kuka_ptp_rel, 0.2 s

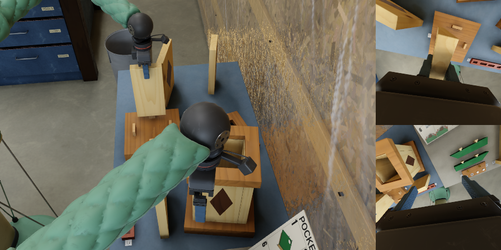R joints 103 36 -90 86 -80 98 -130, 871 -172 512, 0 0 -100, 0 -100 0, 110. L joints 113 81 -119 123 89 -83 -127, 591 481 297, 0 0 -100, 22 -98 0, 30. Torso joints 711. Camera 901 -590 1175, -10 67 -73, 99 12 -2

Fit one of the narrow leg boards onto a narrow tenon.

R: PTP_REL {A1 -0.02, A2 -0.08, A3 -0.02, A4 -0.10, A5 -0.01, A6 0.01, A7 -0.03}
L: PTP_REL {A1 -0.44, A2 -0.04, A3 -0.10, A4 -0.11, A5 -0.29, A6 0.42, A7 -0.05}
L: GRIP(0.0)
